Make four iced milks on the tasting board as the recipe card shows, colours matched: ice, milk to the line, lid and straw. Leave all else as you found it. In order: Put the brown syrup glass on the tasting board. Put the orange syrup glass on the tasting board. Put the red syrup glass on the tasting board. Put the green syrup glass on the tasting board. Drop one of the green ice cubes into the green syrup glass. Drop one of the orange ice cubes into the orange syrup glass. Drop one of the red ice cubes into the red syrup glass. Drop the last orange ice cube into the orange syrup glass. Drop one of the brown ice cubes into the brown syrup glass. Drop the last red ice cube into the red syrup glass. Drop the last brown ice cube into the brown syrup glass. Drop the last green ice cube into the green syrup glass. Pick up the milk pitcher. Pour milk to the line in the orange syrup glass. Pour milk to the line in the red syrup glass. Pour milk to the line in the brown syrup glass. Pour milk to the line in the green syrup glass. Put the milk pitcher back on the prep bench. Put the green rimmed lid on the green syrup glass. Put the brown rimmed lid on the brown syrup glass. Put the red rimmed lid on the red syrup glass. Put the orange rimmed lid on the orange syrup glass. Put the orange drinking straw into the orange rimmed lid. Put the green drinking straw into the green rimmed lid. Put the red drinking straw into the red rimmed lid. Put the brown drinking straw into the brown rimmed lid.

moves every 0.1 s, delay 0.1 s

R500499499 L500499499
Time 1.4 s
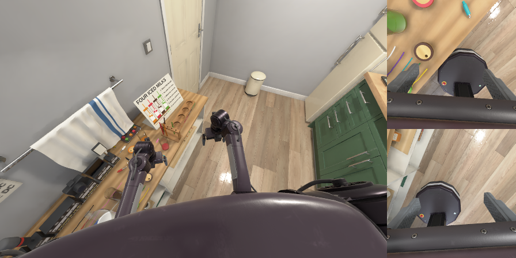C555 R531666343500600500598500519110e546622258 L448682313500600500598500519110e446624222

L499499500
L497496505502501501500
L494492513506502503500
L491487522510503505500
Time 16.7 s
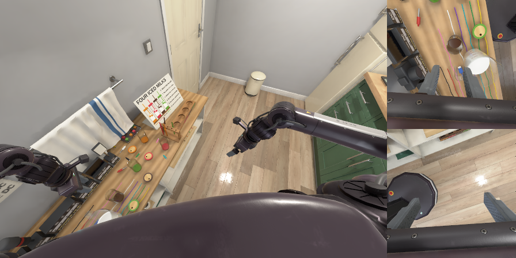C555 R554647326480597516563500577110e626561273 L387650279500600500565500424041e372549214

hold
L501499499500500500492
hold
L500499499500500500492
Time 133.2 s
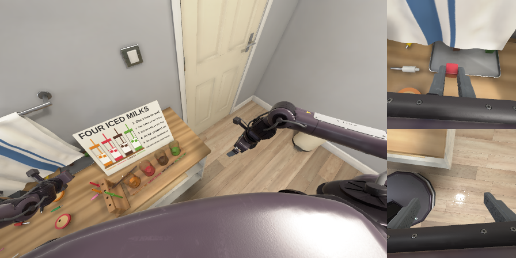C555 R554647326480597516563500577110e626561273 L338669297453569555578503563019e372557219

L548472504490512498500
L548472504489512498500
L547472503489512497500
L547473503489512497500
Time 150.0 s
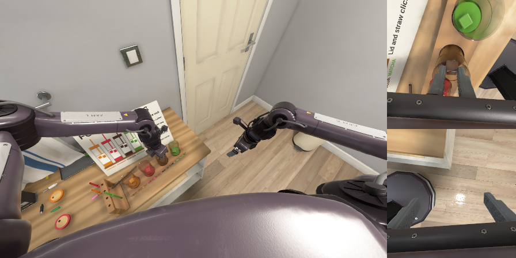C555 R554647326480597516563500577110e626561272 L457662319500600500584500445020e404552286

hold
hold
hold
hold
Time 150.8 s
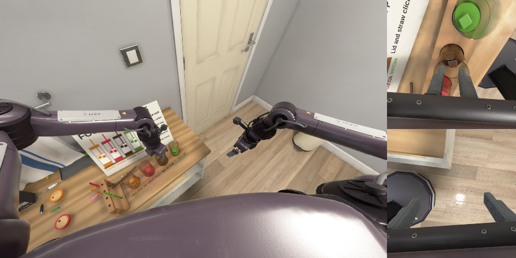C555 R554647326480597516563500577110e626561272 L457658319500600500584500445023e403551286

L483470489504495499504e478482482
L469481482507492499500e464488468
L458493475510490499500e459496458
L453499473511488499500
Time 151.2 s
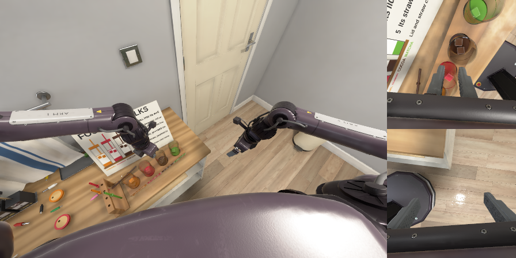C555 R554647326480597516563500577110e625561272 L447648313500600508588504453023e393544277

L453500474512488499503
L452500477512488499500e463515427
L449499482512487499500
L447498487513486499500
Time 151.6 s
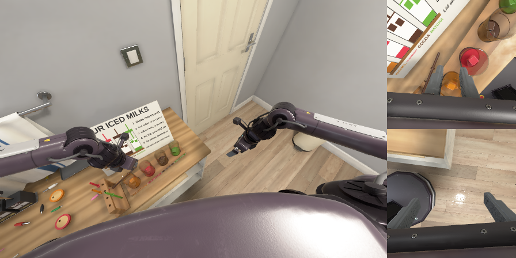C555 R554647326480597516563500577110e626561272 L427648303499597526595509472027e376547249

L446498492513486499500
L445499495513486499500
L444499497513486499500
L444498498513487500505
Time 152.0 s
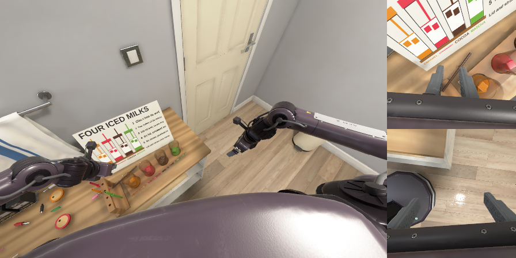C555 R554647326480597516563500577110e626561273 L403648301493590544599511495026e372551214

L444498498513487500503
L444498497513486499500
L445498497514486499504
L445501500514486499500
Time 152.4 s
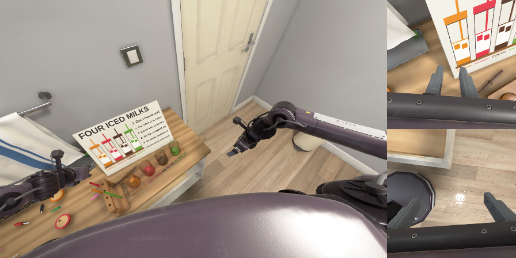C555 R554647327480597516563500577110e626561273 L378647300483580558598509517030e377552196

L447506504513487499500e494494511
L454516513511489500500e486495534
L463526522508491500500e483503549
L473532528506494500500
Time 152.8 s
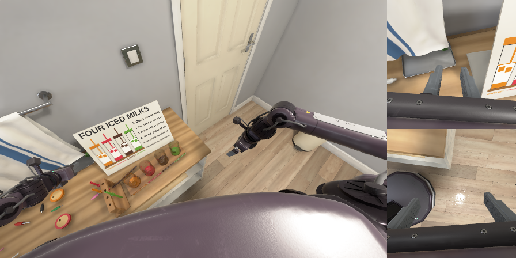C554 R554647327480597516563500577110e626561274 L355652303472569567593503536030e376550200

L482534529505496499500
L489527523504497499500
L494518515502497500500
L498509507
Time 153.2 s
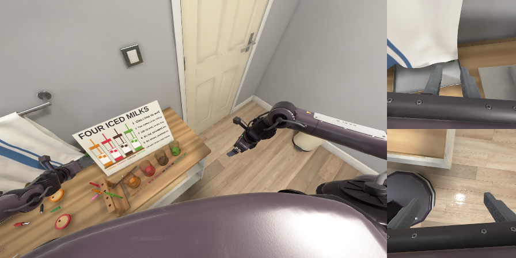C555 R554647326480597516563500577110e626561272 L347665314469565569591500541030e372556221

hold
hold
hold
hold
hold
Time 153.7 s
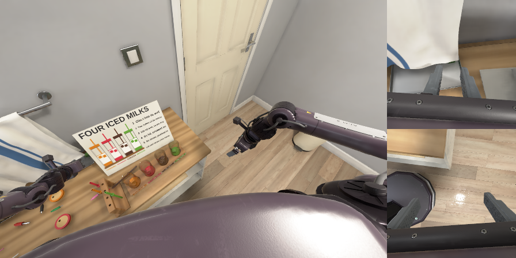C555 R554647326480597516563500577110e626561273 L347667315468565569591500542030e372558225

hold
L502499499
hold
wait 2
L498505505500501500504
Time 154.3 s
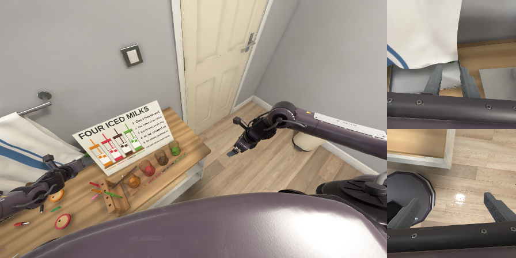C555 R554647326480597516563500577110e626561273 L347667315468565569591500542030e372558225

L494512511
L493515515501501500500
L493516516
L494514514500501500505
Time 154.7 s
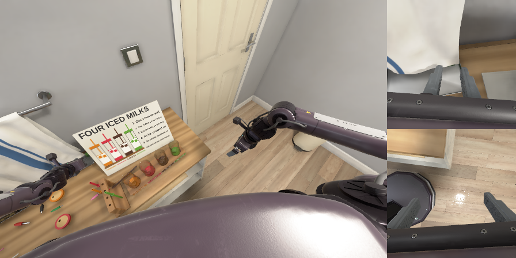C555 R554647326480597516563500577110e626561273 L345671320469564570591500541030e373561232

L495511511
L495509509500500500497
L496508510
L496507509
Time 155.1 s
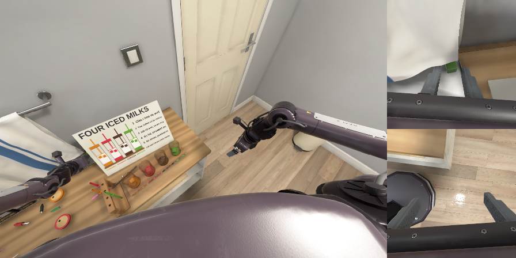C555 R554646326480597516563500577110e626561273 L342677325470564570592499540035e375567239

L497506508
L499504504
hold
hold
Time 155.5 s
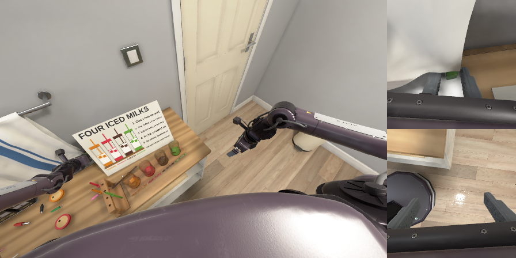C555 R554647326480597516563500577110e626561272 L340680329469564570592499540032e377571243

L500498499500500501497
hold
L501499500500500500497
hold
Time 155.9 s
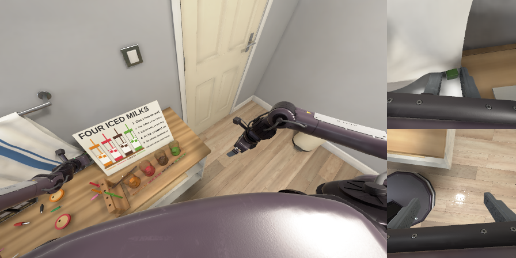C555 R554646326480597516563500577110e626561273 L340680329469564570591500540029e377571243

L501499500500500500497
hold
L500498499500500500497
hold
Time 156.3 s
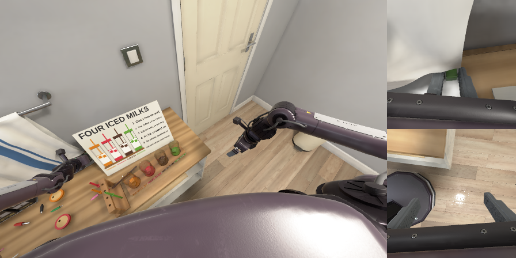C555 R554647326480597516563500577110e626561273 L340680329469564570591500540023e377571243

L501499499500500500497
hold
L501499499500500500497
hold
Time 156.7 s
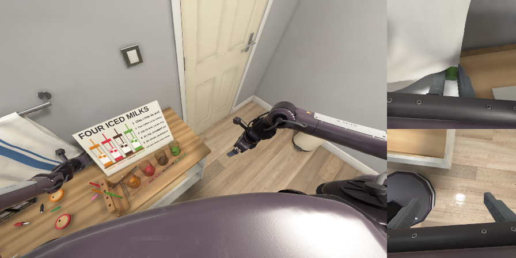C555 R554647326480597516563500577110e626561273 L340680329469564570591500540019e377571243

hold
L505495489
L510489478
L512484471
L515482470500501500500
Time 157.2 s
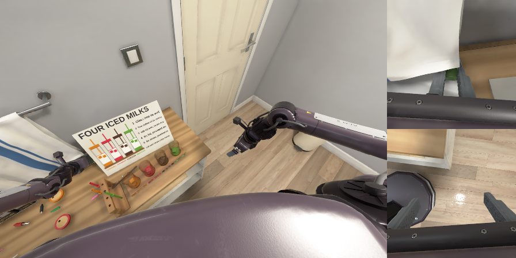C555 R554647326480597516563500577110e626561272 L343677323469565570591500541019e375568238

L518479473499502500500
L522474477498502500500
L528467483496503500500
L533461488495505500500
